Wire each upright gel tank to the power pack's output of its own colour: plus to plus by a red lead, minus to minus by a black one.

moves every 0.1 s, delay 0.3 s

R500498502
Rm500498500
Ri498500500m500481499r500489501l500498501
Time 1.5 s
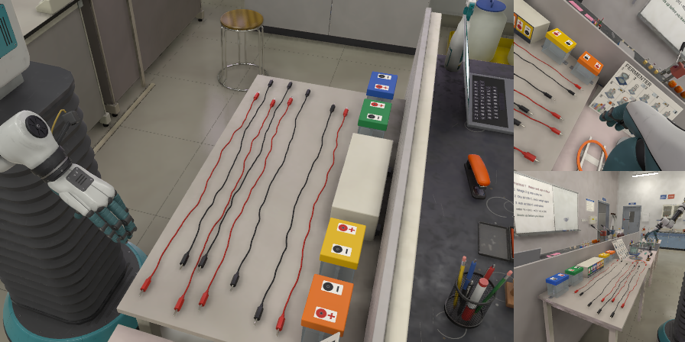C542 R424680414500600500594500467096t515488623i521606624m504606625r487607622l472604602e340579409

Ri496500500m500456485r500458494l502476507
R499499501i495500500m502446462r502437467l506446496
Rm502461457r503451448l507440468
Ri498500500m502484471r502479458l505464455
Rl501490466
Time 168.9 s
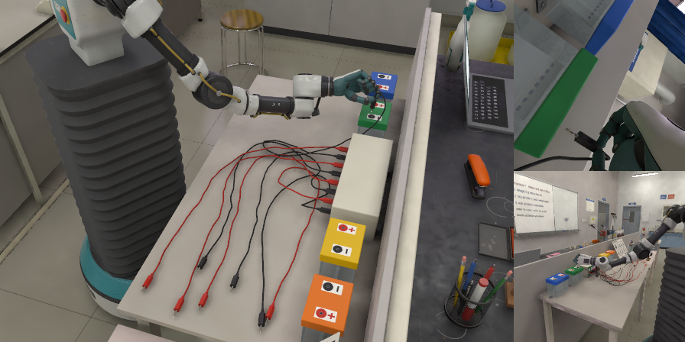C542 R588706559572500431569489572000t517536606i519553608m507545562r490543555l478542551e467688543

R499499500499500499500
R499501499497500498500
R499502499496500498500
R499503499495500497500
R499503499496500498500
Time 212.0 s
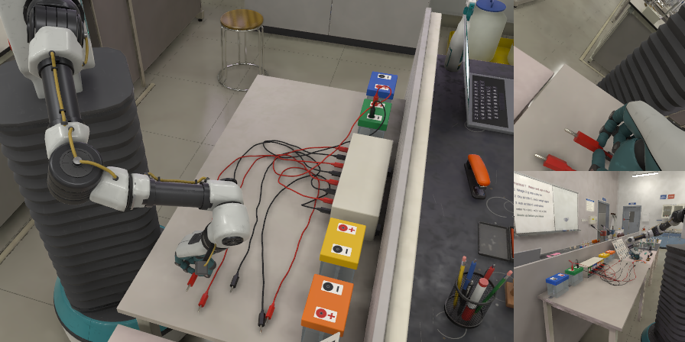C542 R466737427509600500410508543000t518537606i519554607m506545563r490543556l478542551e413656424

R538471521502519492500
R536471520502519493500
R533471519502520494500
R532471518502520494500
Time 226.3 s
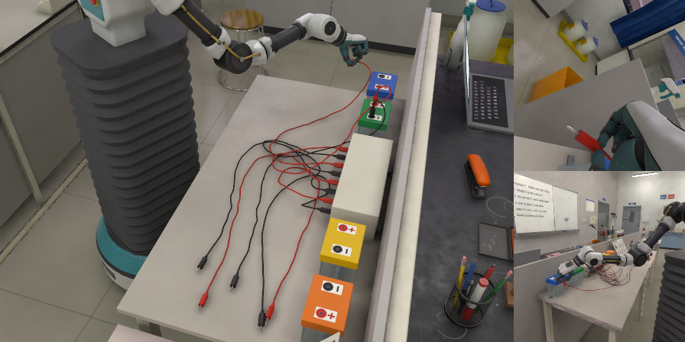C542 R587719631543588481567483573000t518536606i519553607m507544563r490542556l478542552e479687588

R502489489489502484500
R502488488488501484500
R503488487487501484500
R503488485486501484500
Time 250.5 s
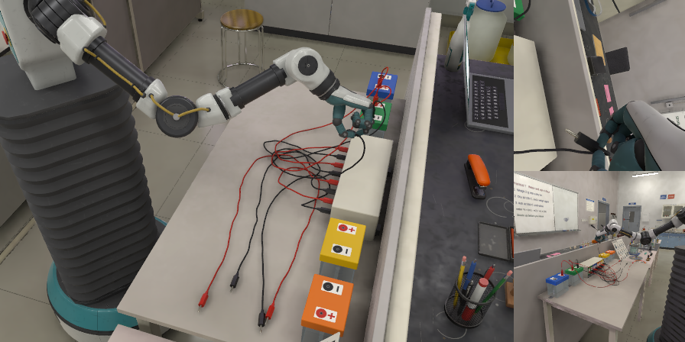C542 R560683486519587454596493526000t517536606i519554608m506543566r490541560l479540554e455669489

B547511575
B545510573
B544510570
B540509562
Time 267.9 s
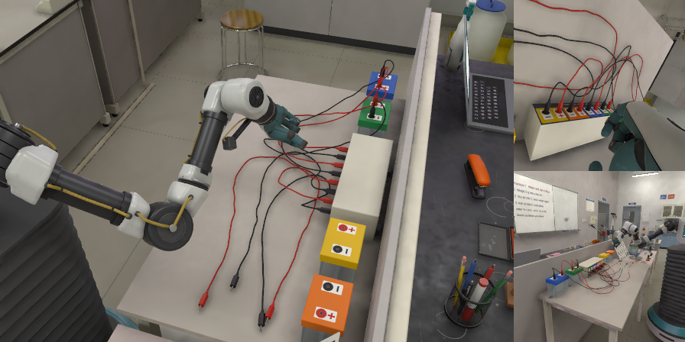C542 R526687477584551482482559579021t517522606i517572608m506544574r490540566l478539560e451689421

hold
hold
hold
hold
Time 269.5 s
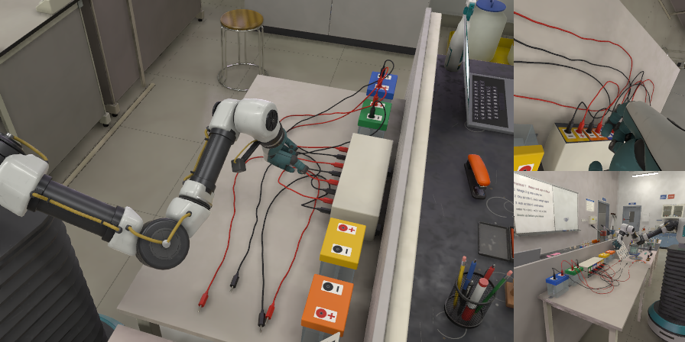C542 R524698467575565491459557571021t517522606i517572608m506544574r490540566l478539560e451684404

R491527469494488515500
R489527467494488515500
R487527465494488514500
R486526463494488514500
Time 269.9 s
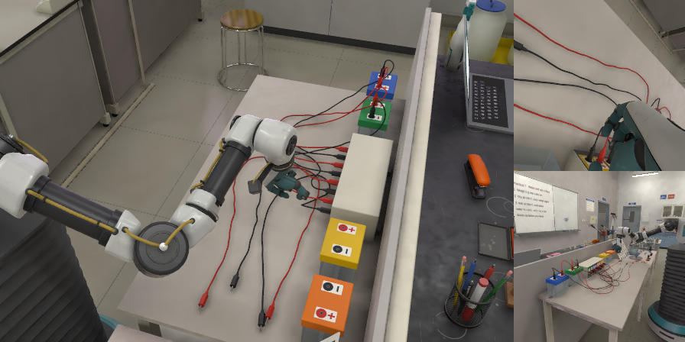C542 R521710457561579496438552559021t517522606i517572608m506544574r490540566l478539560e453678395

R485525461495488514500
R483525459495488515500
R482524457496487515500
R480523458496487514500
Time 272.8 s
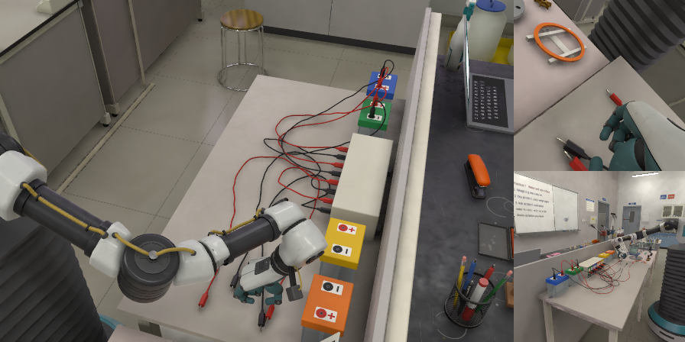C542 R501742408509600499401509509012t517528606i517566608m506544574r490540566l478539560e451672381

Rt500499500i500502500m500500501r500500501l500500501
hold
Rt500498501
R497498500
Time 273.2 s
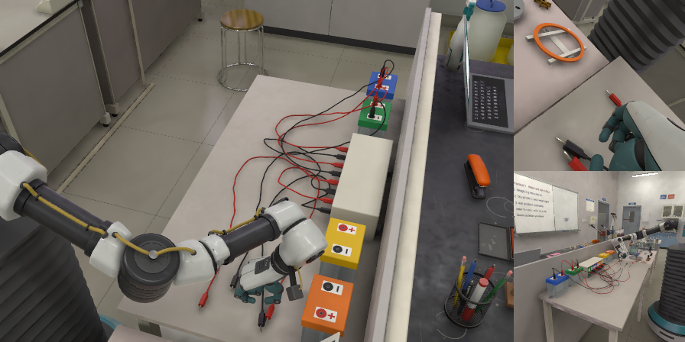C542 R500742408508600499401508509007t517531606i518563607m506544574r490540565l479539559e451672381

hold
Rl500500499
hold
hold
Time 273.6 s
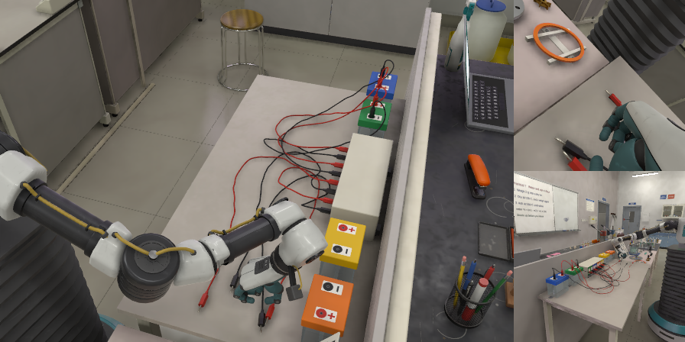C542 R500742408508600500401508509011t517529607i518565607m506544575r490540566l479539560e451672381

Ri503492503
hold
Ri502492502
Ri500492501
Ri500494502
Ri500497503
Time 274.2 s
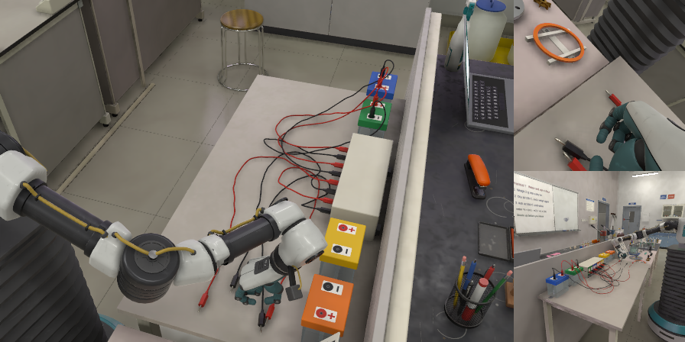C542 R500742408508600499401508509008t517529607i520559610m506544575r490540566l479539559e451671381

Ri500501504
Ri500503504
Ri500504504
Ri500505504
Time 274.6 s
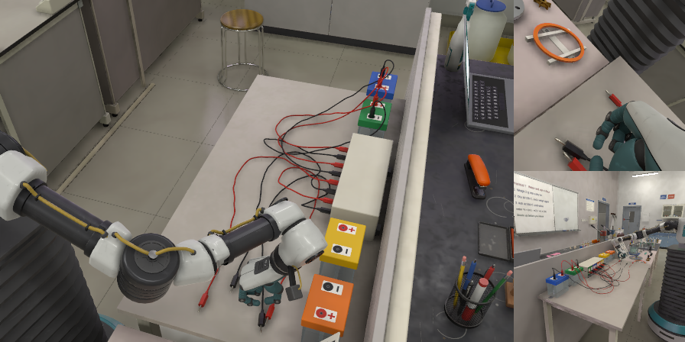C542 R500742408508600499401508509004t517529607i521552613m506544575r490540566l479539559e451671381

Ri500505504
Ri500504504
Ri500504503
R499498501i500505503
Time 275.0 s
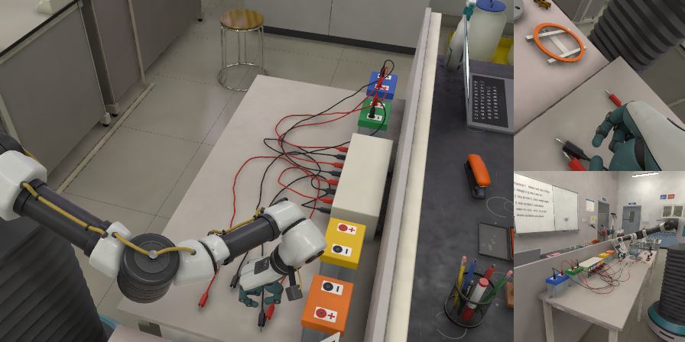C542 R500742408508600499401508509007t517529607i521558619m506544575r490540566l479539559e451671381

R500499502500500499500i500505503
R501499503500500498500i500504502
R502498504499500497500
R503498505499500497500
R503498505500499497500
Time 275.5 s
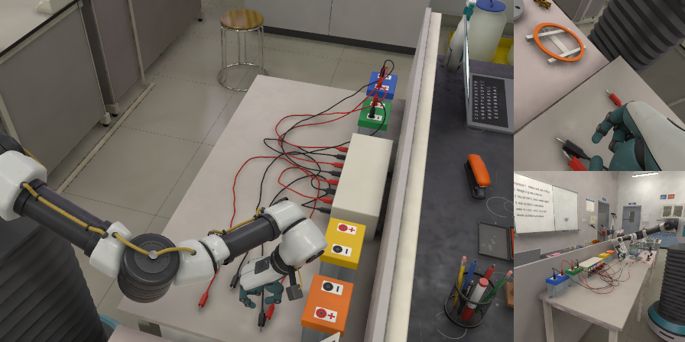C542 R501742409509600499401509509011t517529607i521565624m506544575r490540566l479539559e451672381

R503499505500499497500
R503498505500500496500
R503499506
R503499505499500497500
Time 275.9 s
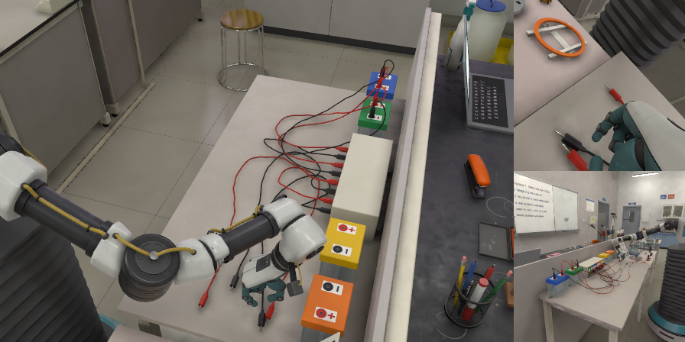C542 R502743410512599499401512509011t517529607i521567625m506544575r490540566l479539559e451673382

R502499505499500497500
R503498505499500496500
R503498504500500496500
R503499505500500497500
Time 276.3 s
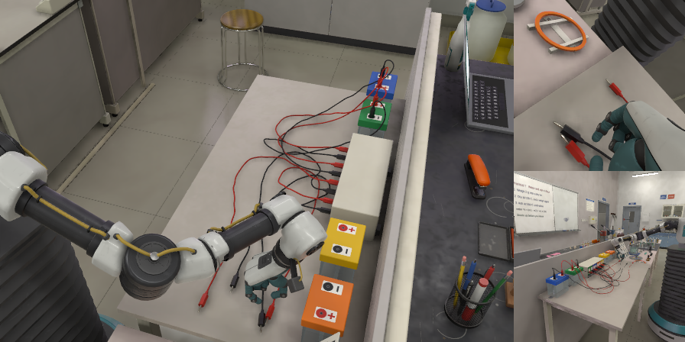C542 R504743412516599499402516509011t517529607i521567625m506544575r490540566l479539559e450675384

R503499504500500497500
R503499506500500497500
R503498505500499497500
R503498505500499497500
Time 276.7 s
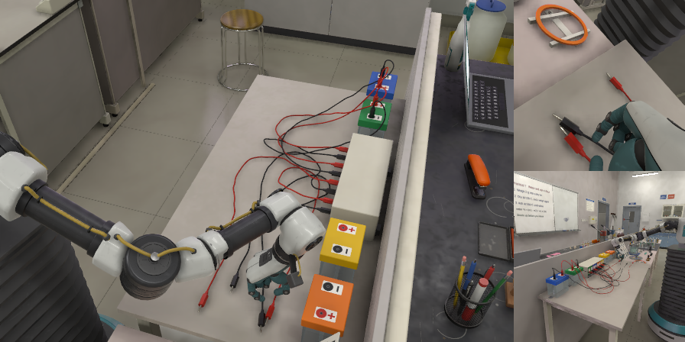C542 R506743414521598498403521508011t517529607i521567625m506544575r490540566l479539559e450676384

R503499504499500497500
R502500505499500497500
R501502504500500497500
R500504502
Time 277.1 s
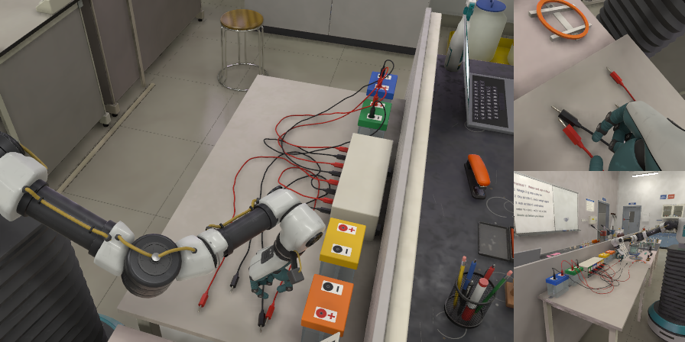C542 R508743416524597498403524508011t517529607i521567625m506544575r490540566l479539559e450677386

R499506500
R498506499
R497504497
R495502493
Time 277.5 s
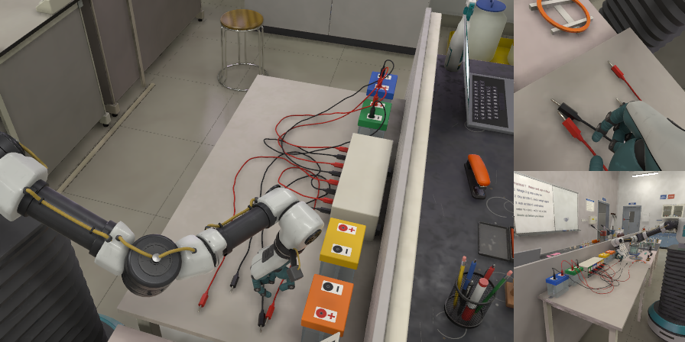C542 R510745418528596498404528508011t517529607i521567625m506544575r490540566l479539559e450679387

R493499490
R492498488i500501501
R493498487i501502501
R493498487i501502501
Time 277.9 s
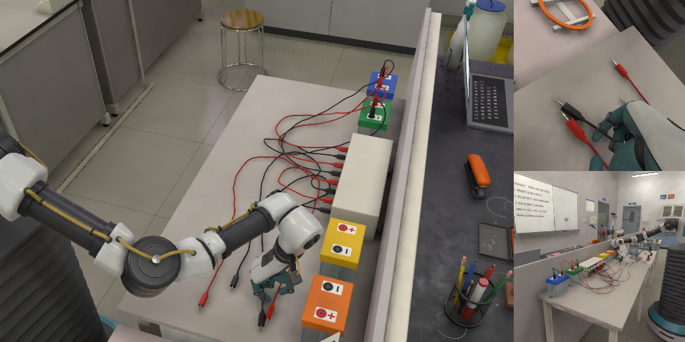C542 R509747417528596498404528508011t517529607i521566625m506544575r490540566l479539559e449680387

R491498489i501503501
R488498492i500504500
R484498496i500505500
R482498498i500506500
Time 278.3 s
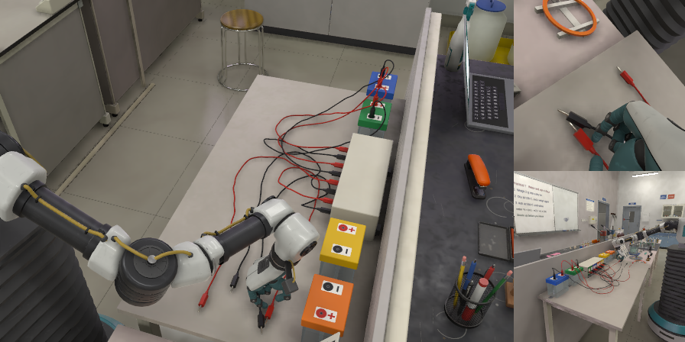C542 R507747412528596498404528508011t517529607i521566626m506544575r490540566l479539559e449674380

R484496499i499505500
R489493499
R494489500i499500501
R498487500i500497500
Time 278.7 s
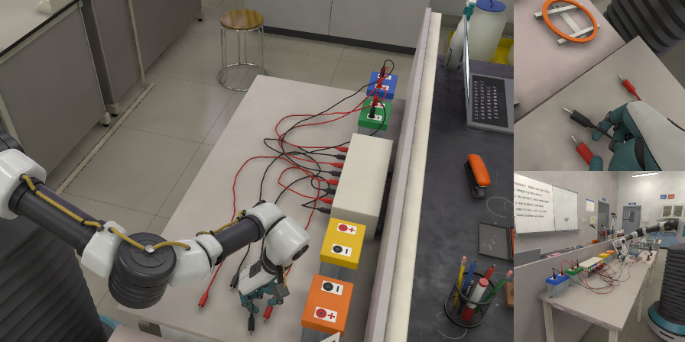C542 R502747410528596498404528508012t517529607i521568625m506544575r490540566l479539559e450663374

R499489500i501496500
hold
R498496499
Ri500499500
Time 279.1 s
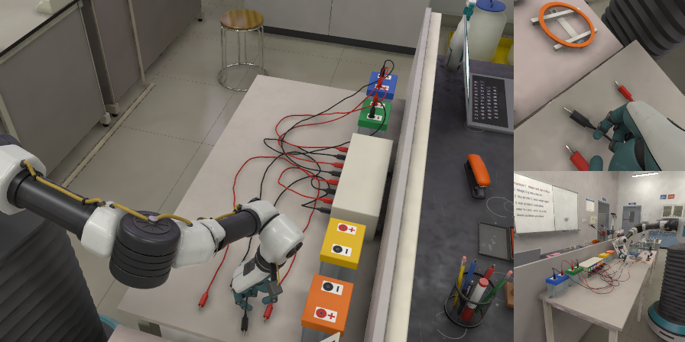C542 R500744410528596498404528508013t517529607i520570626m506544575r490540566l479539559e454649375

hold
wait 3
R497496499
hold
hold
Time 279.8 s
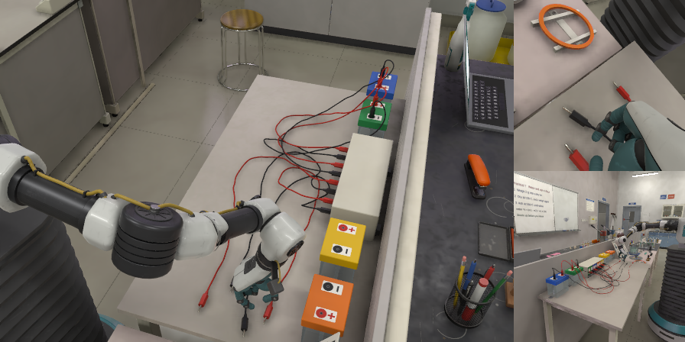C542 R500743410528596498404528508012t517529607i521567625m506544575r490540566l479539559e455647376

hold
hold
R497498499500500501500i495512491
R497498499500500502500i495511482
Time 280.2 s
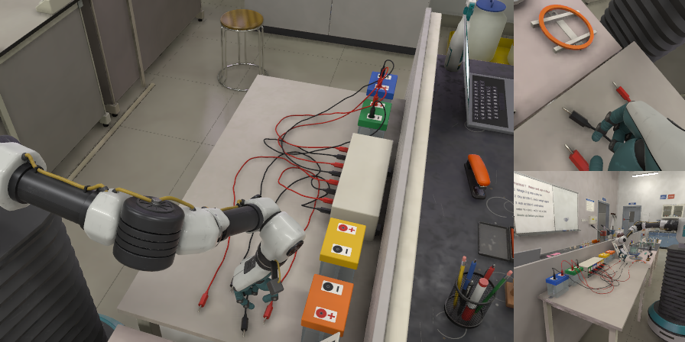C542 R500743410528596498404528508012t517529607i521567625m506544575r490540566l479539559e455644377

R496499498500500503500i496507484
R496499498500500504500i499498492
R495500499500500506500i501492499
R494501500501501508500t500502499i500498499m500500499r500500499
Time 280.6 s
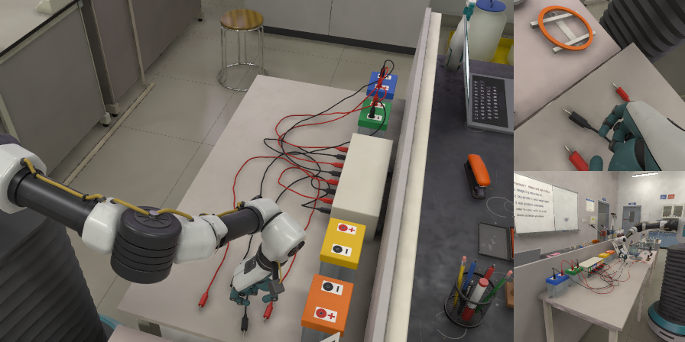C542 R500743409526597498404526508016t517529607i517576612m506544575r490540566l479539559e454649375

R494502500501500508500t501511496i501492496m500500497r500500498l500500499
R494502499500500508500t500501500i501495500m500500499r500500499l501500500
R494502499500500508500t500497501i500496501m500500501r500500501l500500501
R494502500500500508500r500500501l500500501
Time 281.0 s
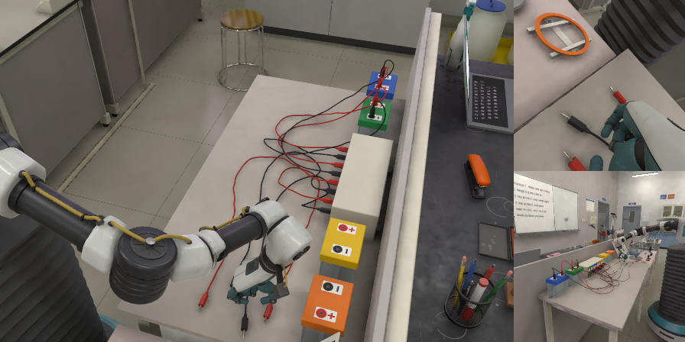C542 R498744409517599499402517509013t517530606i517571607m506544574r490540566l479539559e451661374

R495501500501500507500t501508497i502490496m500500499r500500498l500500498
R495501500501500506500t500499500i500499500m500500501r500501500l501500500
R496500500500500504500m500500501r500500501
R496499500500500503500i499504502m500500501r500500501l500500501
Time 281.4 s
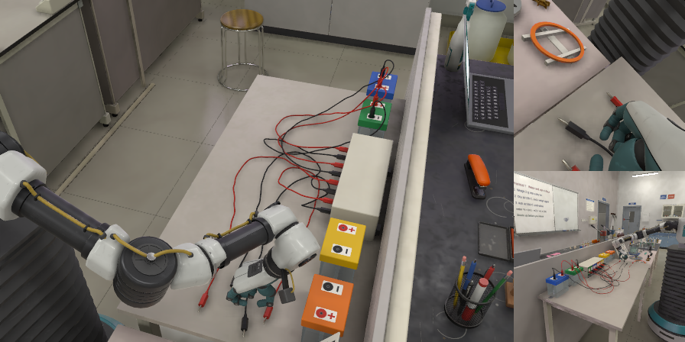C542 R496746409506600499401506508010t518530606i517566607m506544574r490540566l478539560e450671379

R497498500
hold
hold
hold
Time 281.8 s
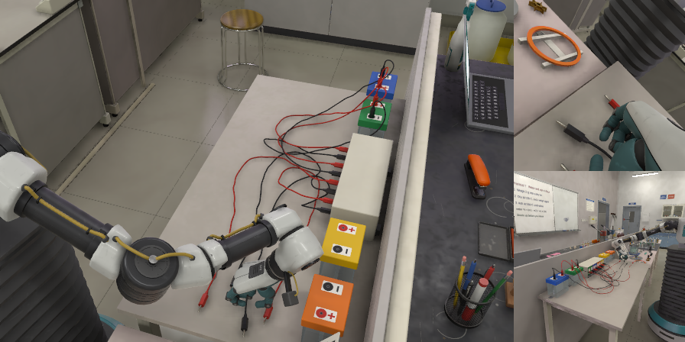C542 R495746409500600500400500508010t518529606i518565607m506544574r490540566l479539559e449676382

hold
hold
R499499501
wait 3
R496499498
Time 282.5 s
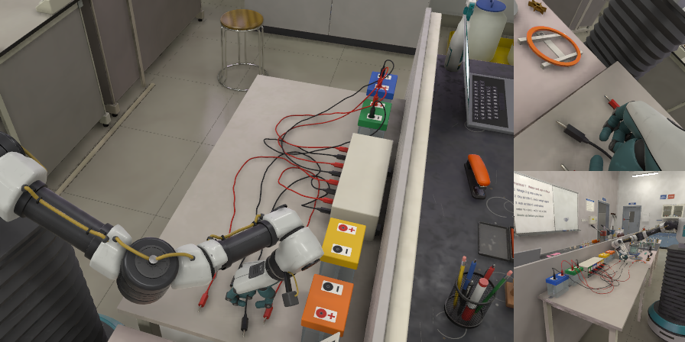C542 R495747409500600500400500508010t518529606i518565608m506544574r490540566l479539559e449676383

R493501495t500503499i500497499m500500499r500500499
R489504492500499500500t500501500i500499500m499500500r499500500
R488506491t500504499i500496499m500500499r500500499l500500499
R489508493500499500500t500499500i500500501m500500501r500500501l501500500
R493509496t500499501
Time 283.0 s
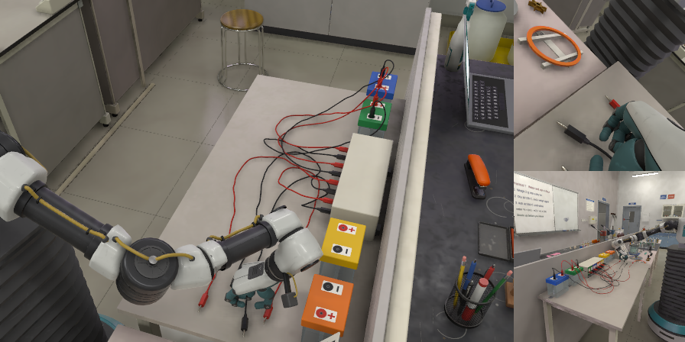C542 R494747408500600500400500508009t518530606i518564607m506544574r490540566l479539559e449676382

R496508498t500499501m500500501l500500501
R498506500
hold
hold
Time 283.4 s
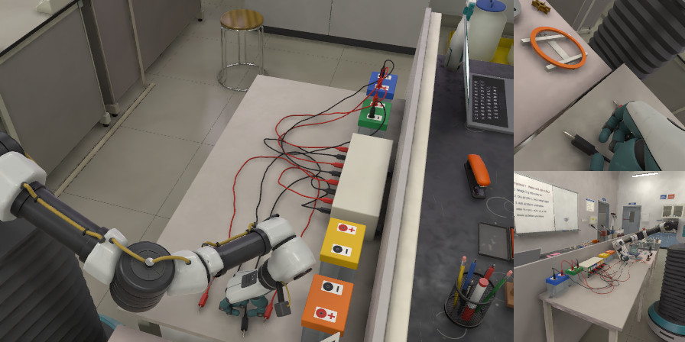C542 R491751405500600500400500507008t518531606i518563608m506543574r490540566l479539559e448675378

hold
R498499500t500505500i501495500
R498500500
Ri500495500
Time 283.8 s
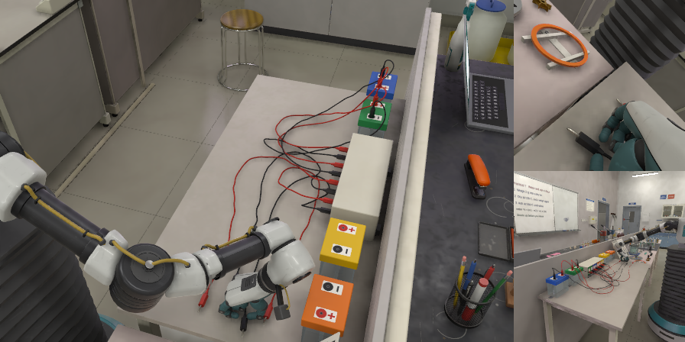C542 R491753405500600500400500507008t518531606i518563608m506543575r490540566l478539560e447677379

Ri500495500
Rt500497500i499500500
Rt500499499i500499499m500500499r500500499l500500499
Rt501502497i501497498m500500497r500500497l501500497
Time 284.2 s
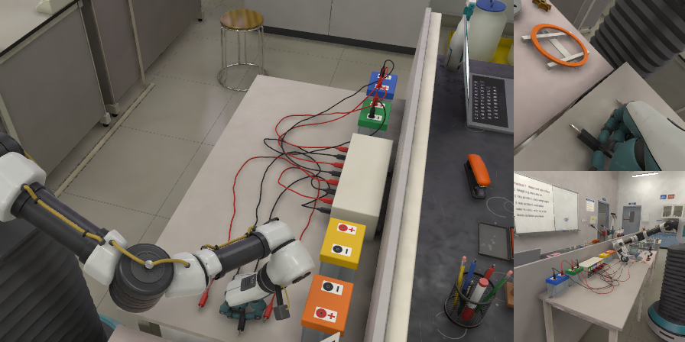C542 R490753405500600500400500507001t518535607i518559608m506543575r490540566l478539560e447677379

Rt501505498i501495498
R499499500m500500497r500500497l501501497
Ri500497499m500500497r500500497l501500497
Rt500503499i500497500m500500497r500500497l501500498
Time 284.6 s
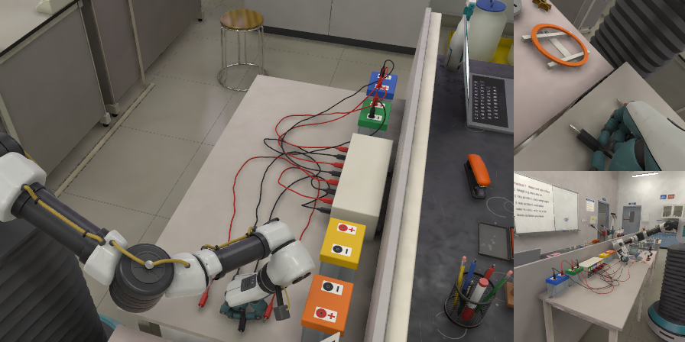C542 R491753405500600500400500507000t518535605i519557606m506543572r490540564l479539558e447677379

Rm500500497r500500497l500500498
Rt500503499i501496499m500500497r500500497l500500498
R499497500t500504499m500500497l500500498
R499496500m500500497r500501498l500501498
